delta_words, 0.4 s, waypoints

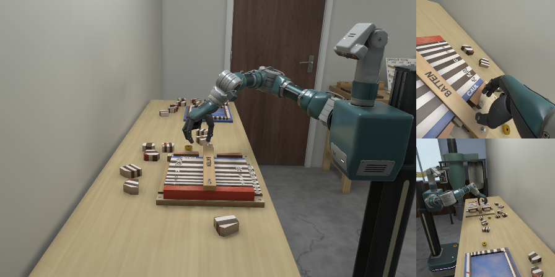R -18 389 1167, 0 100 0, -97 0 -24, 46, tips 15 16 125, 23 77 126, 7 77 126, -10 41 65, -21 39 59. Base. Camera 1316, 1 32 95, 100 -3 0

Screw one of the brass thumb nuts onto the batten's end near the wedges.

R left 43 down 14 away 150 ccw 19 open 1t500500500i500500500m500500500r500500501l500500500 B500500500
